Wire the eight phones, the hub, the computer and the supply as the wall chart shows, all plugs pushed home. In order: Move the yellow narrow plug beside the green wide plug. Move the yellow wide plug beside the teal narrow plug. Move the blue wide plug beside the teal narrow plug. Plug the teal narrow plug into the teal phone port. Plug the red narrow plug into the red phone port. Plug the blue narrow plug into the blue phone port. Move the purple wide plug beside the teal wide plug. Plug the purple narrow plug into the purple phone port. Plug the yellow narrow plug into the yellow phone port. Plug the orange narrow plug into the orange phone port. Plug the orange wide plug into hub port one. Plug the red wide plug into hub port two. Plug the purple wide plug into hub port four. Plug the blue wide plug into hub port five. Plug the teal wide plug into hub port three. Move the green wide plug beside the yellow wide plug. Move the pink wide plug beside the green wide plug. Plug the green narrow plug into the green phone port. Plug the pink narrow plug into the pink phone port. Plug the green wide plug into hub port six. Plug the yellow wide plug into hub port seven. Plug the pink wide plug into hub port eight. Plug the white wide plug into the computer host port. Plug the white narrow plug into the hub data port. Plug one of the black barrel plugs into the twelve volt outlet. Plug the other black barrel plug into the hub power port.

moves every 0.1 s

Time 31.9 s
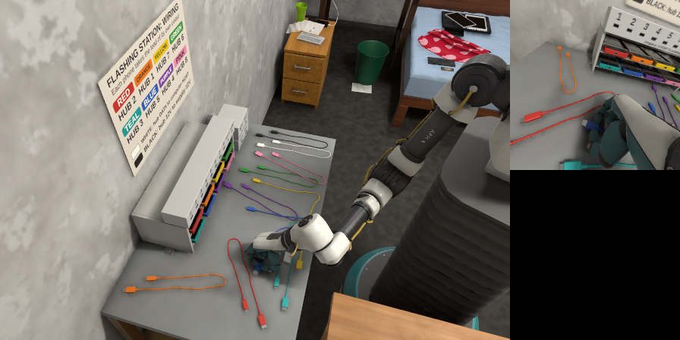C550 R501744363482594472417500555004t517533606i518560608m507545562r490543555l478542551e595704414

hold
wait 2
Rt501506497i501493496
R501497500t500502499i500497499
Rt500499500i500501500
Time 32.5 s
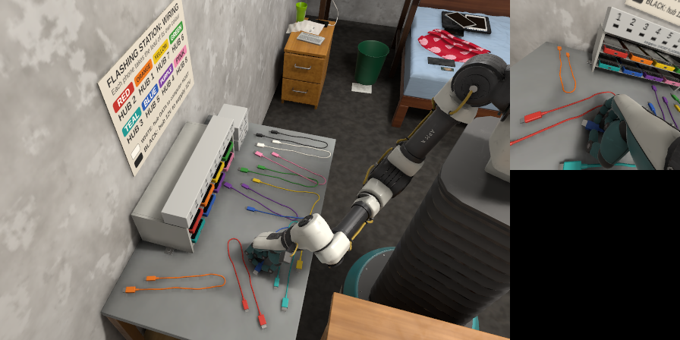C550 R501744363481594472417500555005t518533606i518560608m507545562r490543555l478542551e595704414

R501496500t500496500i500503500
R501491500t500495500i500504500
R501485500
R501482500t500499500i500503499m500499505r500499502l500499501
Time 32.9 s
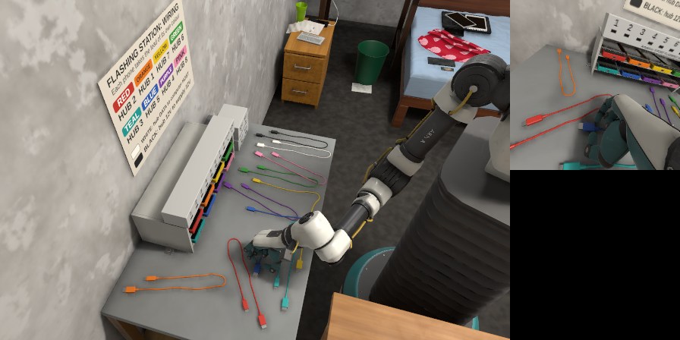C550 R501740364481594472417500555012t518528606i518564609m507545562r490543555l478542551e594704414

R501482500t500501500m500499506r500498506l501498505
R501488500m500500506r500499504l501498504
Ri499500500m500500506r500499506l500500504
Rm500500506r500499505l500499504
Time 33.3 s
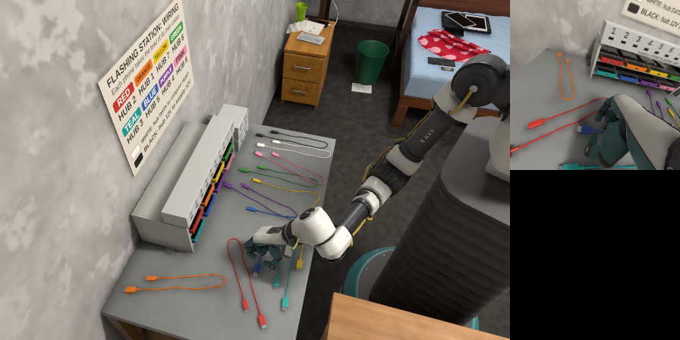C550 R501737364481594472417500555011t518529606i518565608m507544571r490541562l478540556e593704414

Rl501499504
R501498500r500500502
R501494500r500500501e499496502
R501489500e499490502
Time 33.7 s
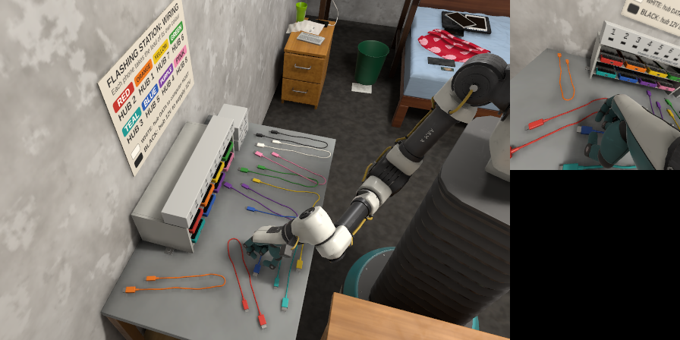C550 R501735364481594472417500555011t518529606i517565608m507544574r490541565l479539559e593704414

R501487500e500487501
R501492500
hold
hold
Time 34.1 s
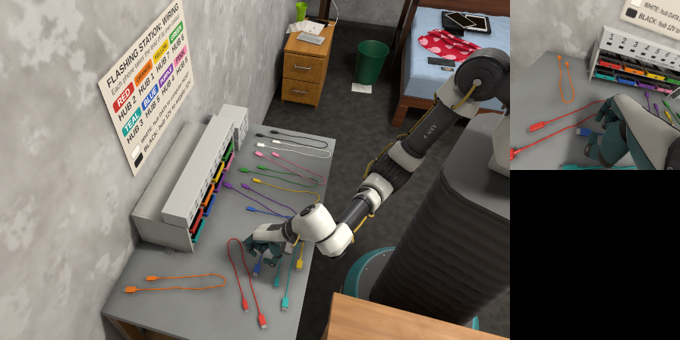C550 R501733364481594472417500555011t518529606i517565608m507544574r490541566l479539559e593700414

hold
hold
hold
B501495508
B503486524
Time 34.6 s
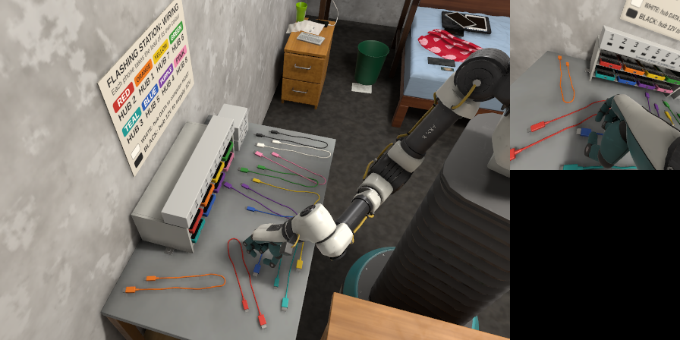C550 R501733362481594472416500555011t518529606i517565608m507544574r490541566l479539559e592700414

B505477541
B507470553
B508466559
B508466558
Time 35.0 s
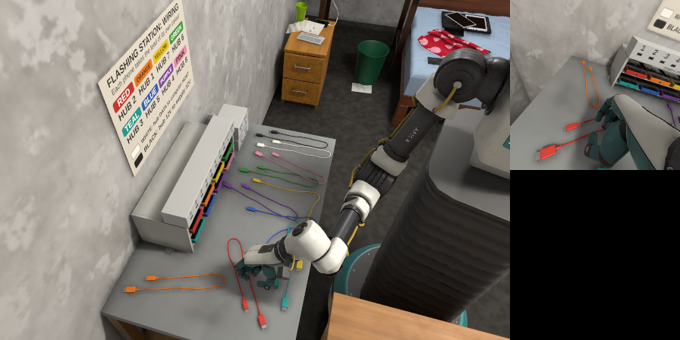C550 R496733344486594469409500542011t518529606i517565608m507544574r490541566l479539559e579700408

B506472548
B504480535
B502491517
hold
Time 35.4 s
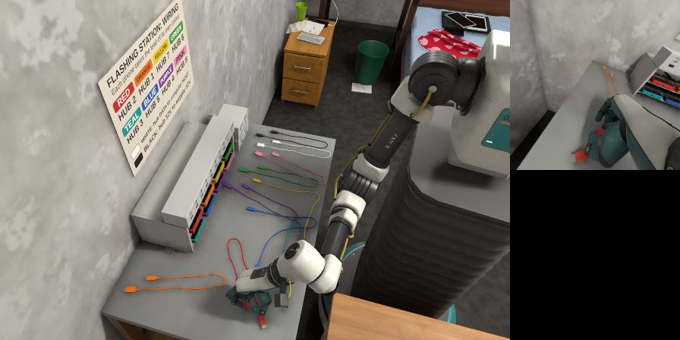C550 R493734330490594468405500532011t518529606i517565608m507544574r490541566l479539559e570700403

hold
hold
hold
hold
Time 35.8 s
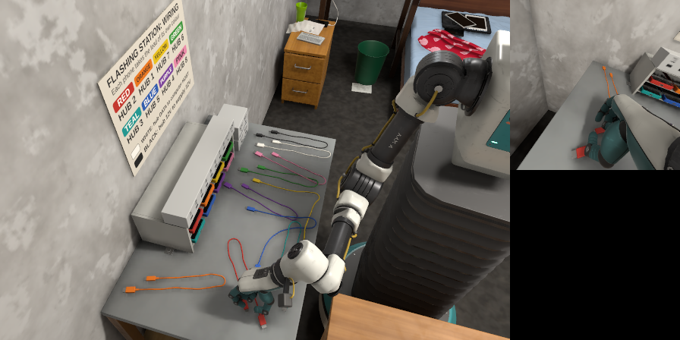C550 R495733330489594468405500532011t518529606i517565608m507544574r490541566l479539559e570700403

hold
hold
hold
hold
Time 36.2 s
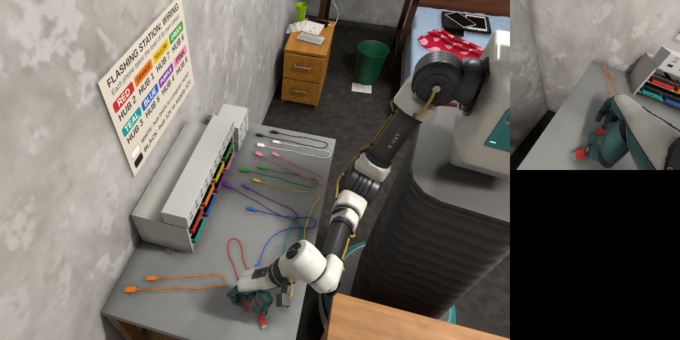C550 R494733330489594468405500532011t518529606i517565608m507544574r490541566l479539559e570700403

hold
R506499509499499500500
R512499518498498501500
R520500531497497501500
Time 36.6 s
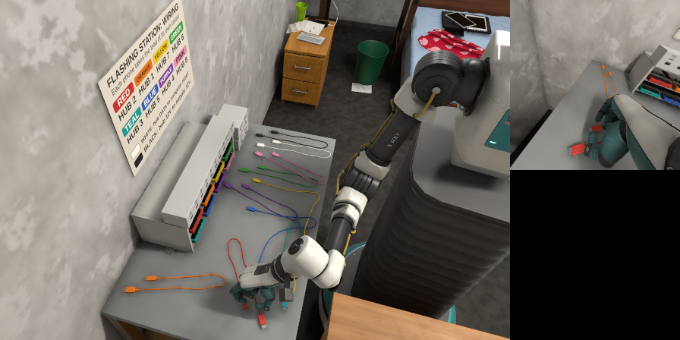C550 R496733333489594467405500530011t518529606i517565608m507544574r490541566l479539559e571701408

R525501539497496501500
R529502545496495501500
R528501544496495501500
R526501540496496501500
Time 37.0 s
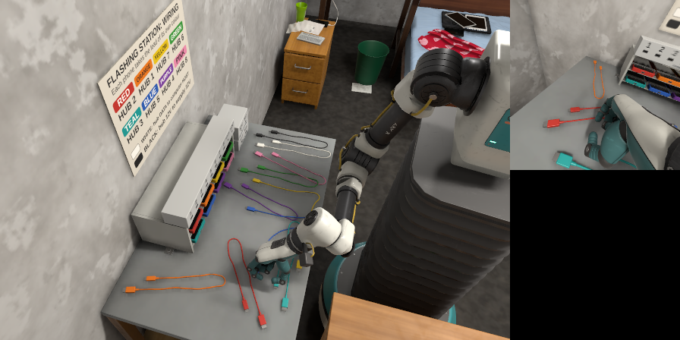C550 R507734351490592461403500524011t518529606i517565608m507544574r490541566l479539559e575702434

R523501534497496501500
R517501525498497500500
R511500516498498500500
R506500507
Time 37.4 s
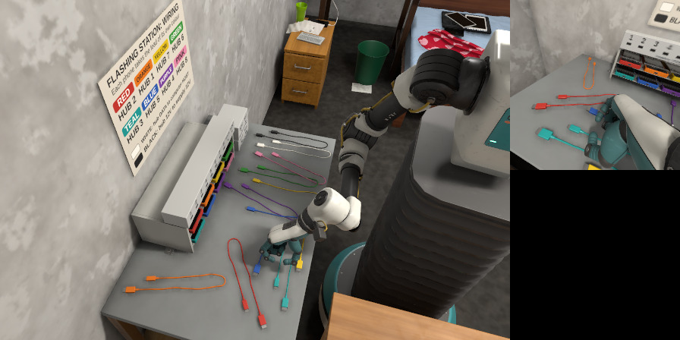C550 R515735362491590457402500520011t518529606i517565608m507544574r490541566l479539559e577696451

hold
R501499499
hold
hold
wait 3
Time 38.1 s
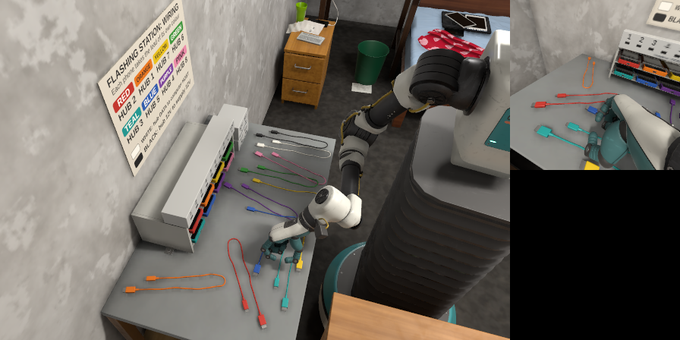C550 R515735363491590457402500520011t518529606i517565608m507544574r490541566l479539559e577696452

hold
hold
R499506493
R498512487
R498517484
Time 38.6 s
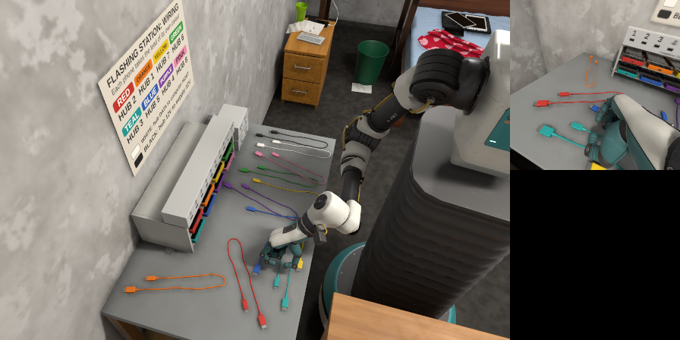C550 R515739360491590457402500520011t518529606i517565608m507544574r490541566l479539559e579698449

R498518485501500500500
R499515489
R499511494
R500506499
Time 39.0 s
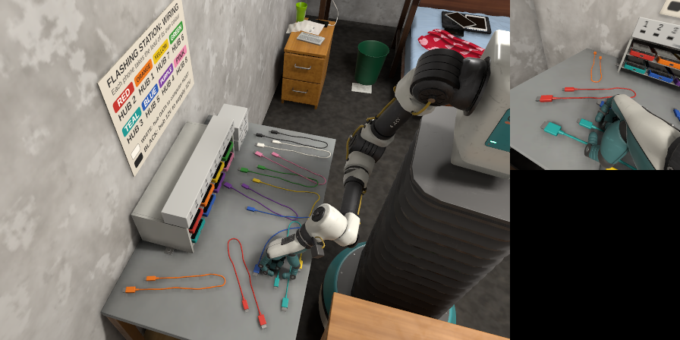C550 R514745356491590458402500520011t518529606i517565608m507544574r490541566l479539559e582701442

hold
R501501500
hold
Rt499504500i500495500
hold
Rt500504500
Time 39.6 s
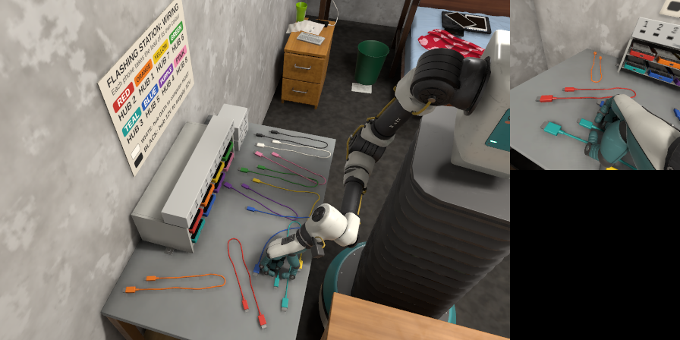C550 R514745356491590457402500520008t518530606i518563608m507544574r490541566l479539559e582701442

R500501501i501495500
Rt500502500
Rt499503500i500496500
Rt499503500i500496500
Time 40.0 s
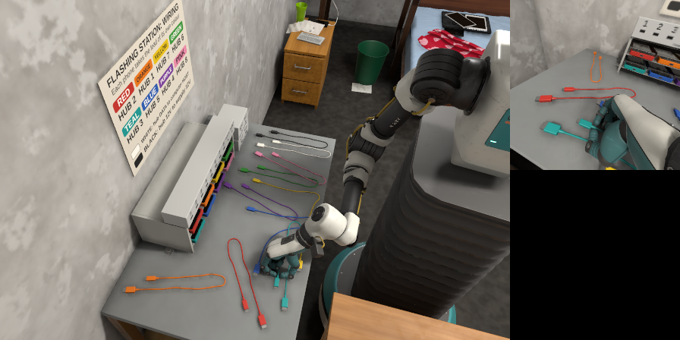C550 R514745356491590457402500520002t518534606i519557607m507544574r490541566l479539559e582701442

Rt499503500i500496500
Rt499503500i500496500
Rt499503500i500496500
Rt499503501i500496500
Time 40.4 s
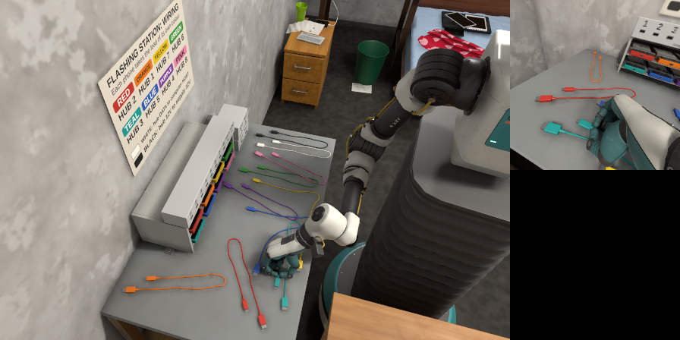C550 R514745356491590457402500520000t518536606i519553608m507544574r490541566l479539559e582701442

Rt500502499i501497499
Rt500504498i501496498m499499499r500500499l500500499
Rt500505497i501495497m500499498r500500498l500501498
Rt500506497i501494496m500500497r500500497
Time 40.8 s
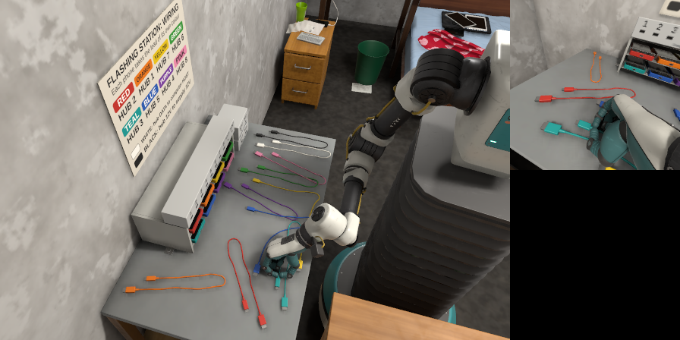C550 R514745356491590457402500520000t518537606i519552608m506543573r490541565l479539558e582701442

Rt500507497l500501498
hold
Rt500508496i501493495m500500498r500500498
hold
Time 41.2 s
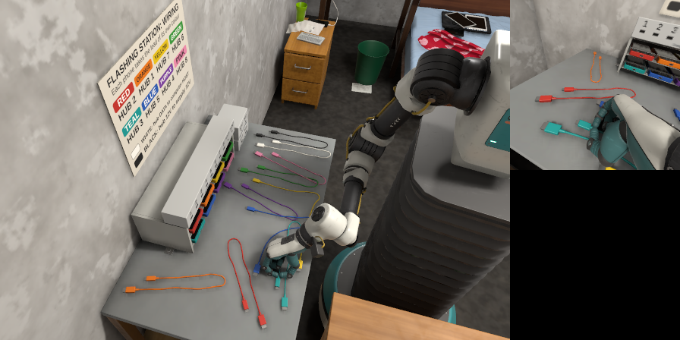C550 R514745356491590457402500520000t518537606i519552608m507544570r490541562l478540556e582701442

Rt501509496i502491495m500500498l501500499
Rt501510495r500501499
hold
Rt501511494i502490493m500500499r500501499l500500499
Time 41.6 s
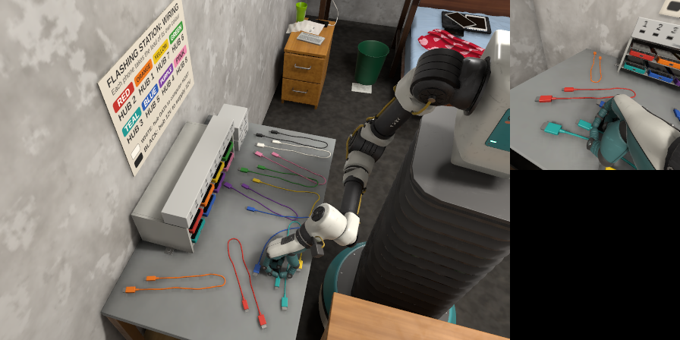C550 R514745356491590457402500520000t518537606i519552608m507544568r490541561l479540555e582701442

hold
Rt501513493i503489492m500500499r500500499l500500499
hold
R501500499t501514492i503487491m500500499r500500499
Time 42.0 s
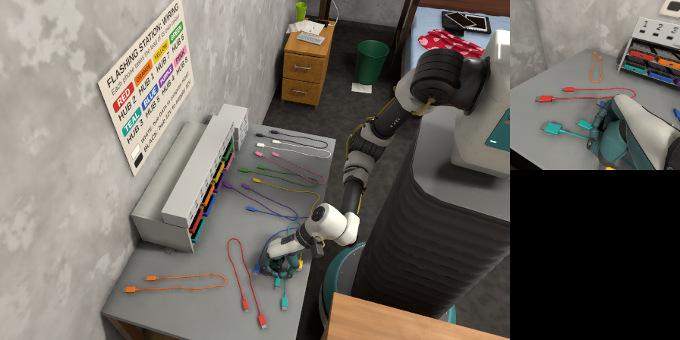C550 R514745356491590457402500520000t518537606i519552608m507544567r490541560l478540554e582701442

R501495500
R501489500500501500500
R497481501500505500500t501516491i503486490m500500499r500501499l500501499
R492477502500509500500t501513493i503488492m500501497r500501498l500501498
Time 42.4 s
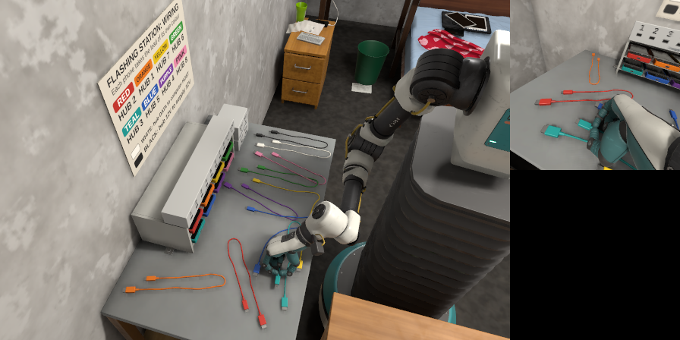C550 R513741357490590458403500523000t518537606i519552608m507544566r490542559l478541554e581701443

R485480504500514500500t501510495i502490494m500500497r500501497
R481486506500519500500m500501498l500501498
R478489507500522500500i502490493
R478490507501523500500
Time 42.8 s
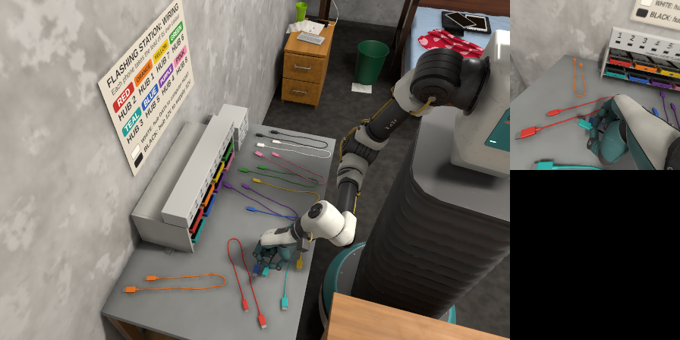C550 R506735359482590460410501543000t518537607i519552609m507545563r490543556l478542551e575701437

R479492509501524500500t501512493i502488492
R480495511502525500500t501514492i502486490
R480498514502527499500i502487491m500500499
R480500515502528499500i503486490
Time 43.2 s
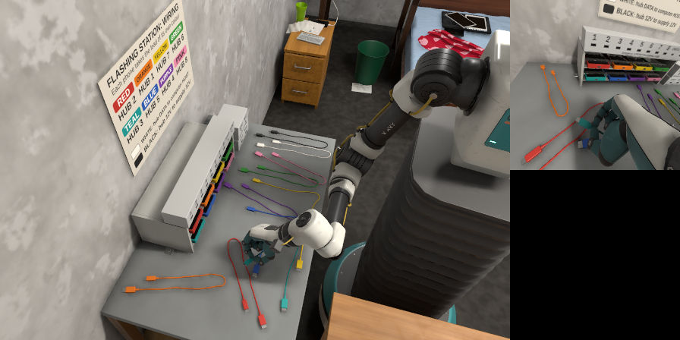C550 R495733365468591472434500575000t518537607i519552609m507545563r490543556l478542551e569701427

R480501515502529499500t502516490i503485488
R480502515501529498500t503518489i504483487
R480501516501529498500t503520487i505482485
R480501516501529498500t503521486i505481484
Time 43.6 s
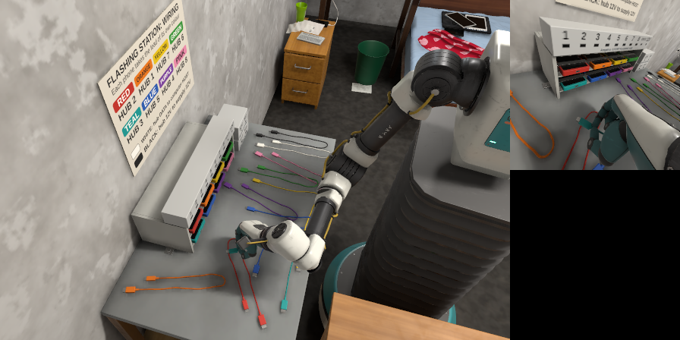C550 R486734372462592488471500596000t517538607i519552609m507545562r490543556l478542551e561698416

R480501516501529498500
R480501516501529498500
R482501515501526498500
R485500513500523498500
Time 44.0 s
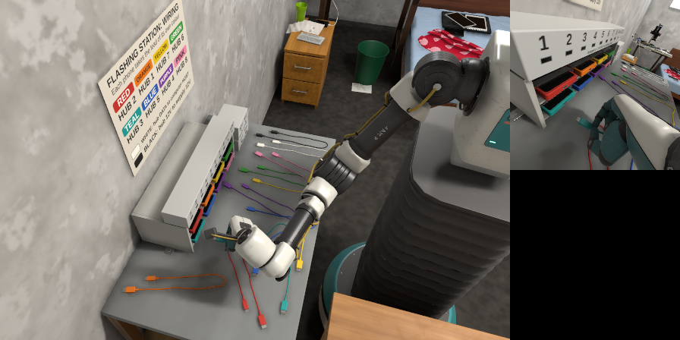C550 R478735379463593503507499600000t517538607i519552609m507545562r490543556l478542551e552691405

R489499510500517499500t503519488i505482486
R493499506500512499500t502516490i503484488r499501499
R497499503t502512493i503488491l500500499
Rt501510494i502490493
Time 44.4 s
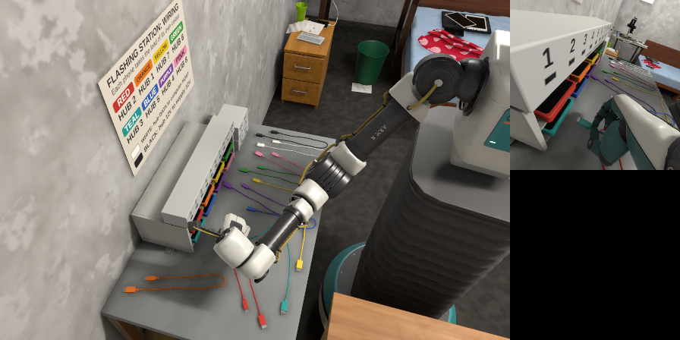C550 R474736383467594512530499595000t518538607i519552609m507545562r490543555l478542551e547686399

hold
Rl501500500
hold
hold
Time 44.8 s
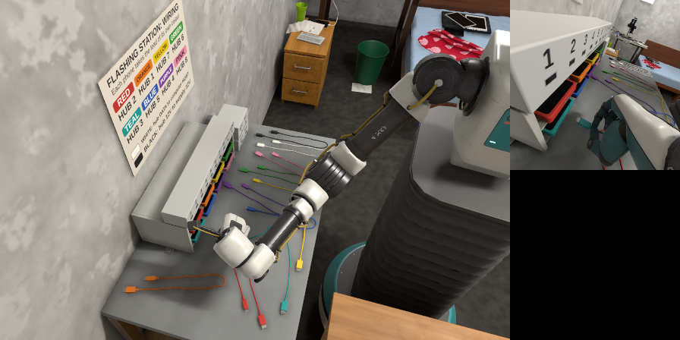C550 R474736383467594511530499595000t518537607i520552609m507545562r489543555l478542550e547686399

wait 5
R502498501
hold
hold
hold
R499498502500500498500
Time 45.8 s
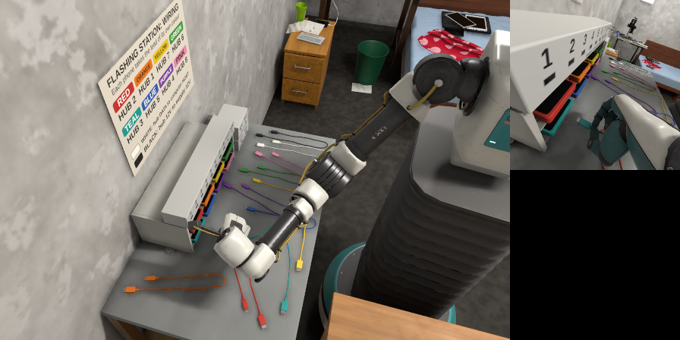C550 R474736383467594511530499595000t518537607i520552609m507545562r489543555l478542550e547686400

R497498503500499496500
R495497503499499495500
R496498502499499494500
R496498502500498494500
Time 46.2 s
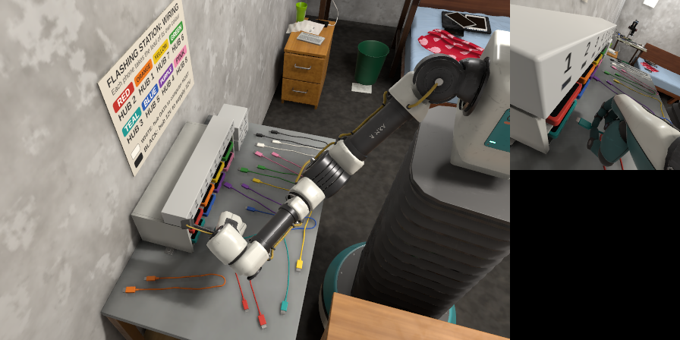C550 R472736384473596510529498596000t518537607i520552609m507545562r489543555l478542550e545684398

R495498503501498494500
R494497503500499496500
R495498503500499497500
R496498503
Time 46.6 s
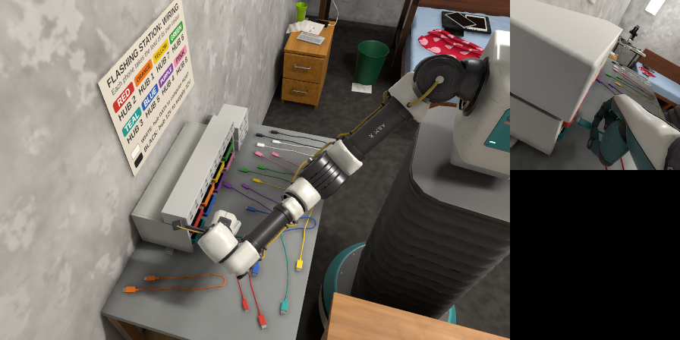C550 R470736385479597510527495596000t518537607i520552609m507545562r489543555l478542550e542680395

R496497502
R496497502
R495497503t501512493i502488491
R493497503t502514492i502486490
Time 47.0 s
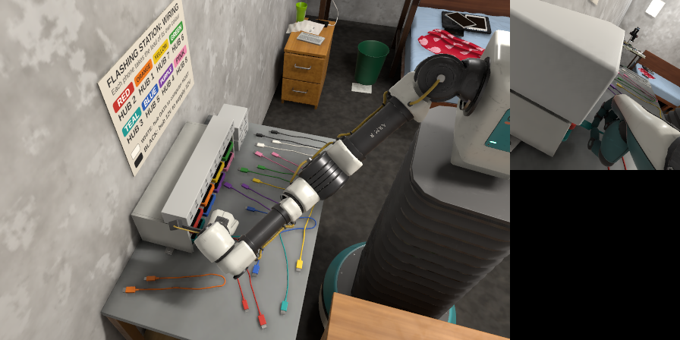C550 R468736385481598510526495596000t516538607i519552609m507545562r489543555l478542550e541678393

R493497503t503516490i503484488
R494496503t504518488i504482486
Rt504520487i504481484
Ri505480484
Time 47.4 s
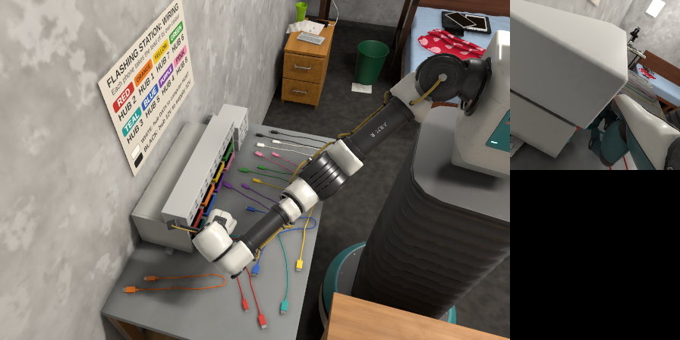C550 R467736386481598510526495596000t516538607i519552609m507545562r489543555l478542550e540677391

R498498502
hold
hold
R497497503
hold
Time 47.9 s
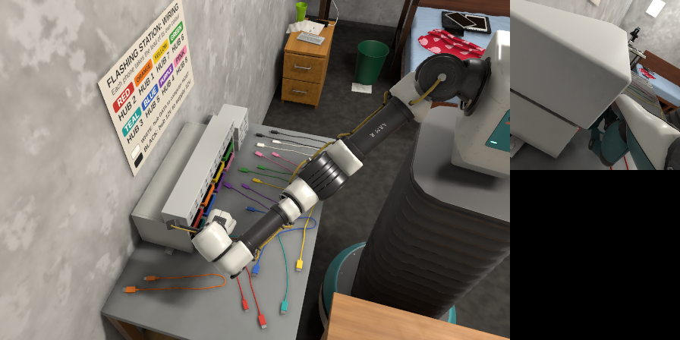C550 R467736386481598510526495596000t515538607i519552609m507545562r489543555l478542550e540677391

R496497503
R495497503
hold
hold
hold
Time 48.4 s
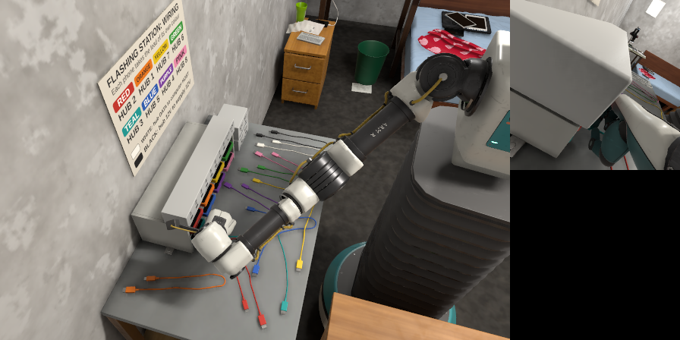C550 R467736386481598511526495596000t515538607i519552609m507545562r489543555l478542550e540676391

R497497503t504518488i504483486m500500501r500499501l500499501
R499497502t503508494i502494493m500499505r500498504
R501497502t502496499i499508497m500499509r501497508l501497505
R502497502t501491502i498512499r500499505l501498508
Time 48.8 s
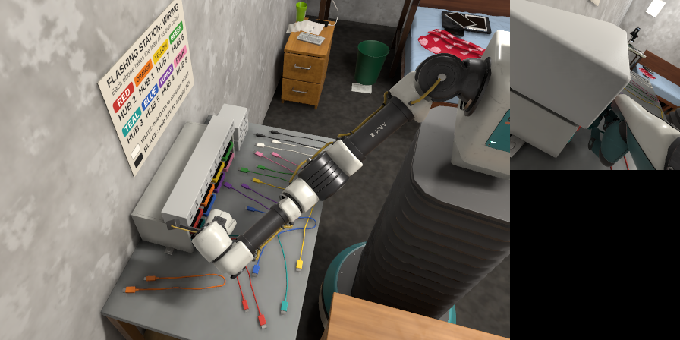C550 R467736386480597510526495596000t516538605i520554607m507544568r490541560l478540552e541677392

R504497501t501489504i498513501m499500506r500500503
R506496499t502491503i499508501m499499504r500500502
R508494498t501495499i499502500m500500502r500500502
R509491499t500500498i500499500m500500501r500500502
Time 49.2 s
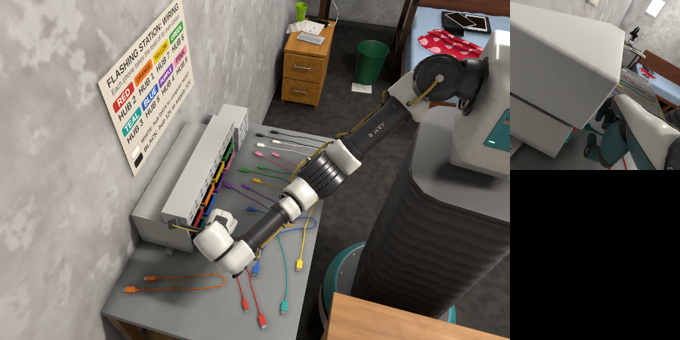C550 R468735385480597511526495596014t518526608i517566608m506543574r490541564l478539559e541679394

R509489498503500499500t499502498r500500502
R509488498507500498500
R510489497510500497500t500502500
R510489497511500497500
